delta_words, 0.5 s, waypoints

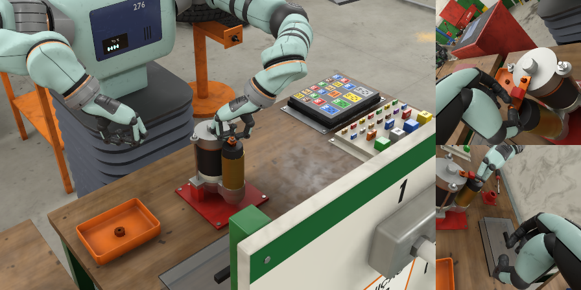R -186 543 727, 0 100 0, 98 0 -20, 6, tips 14 26 91, 15 52 91, 5 37 62. L 8 610 826, 0 100 0, 100 0 9, 4, tips 15 -27 90, 15 -51 92, 6 -36 58. Base. Camera 795, -2 60 80, 100 3 0

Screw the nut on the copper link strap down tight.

R right 0 open 1t500500500i500500500m500500499 L right 2 down 1 ccw 25 tipright 1 open 2t500501500i500498500m500500504 B500500500
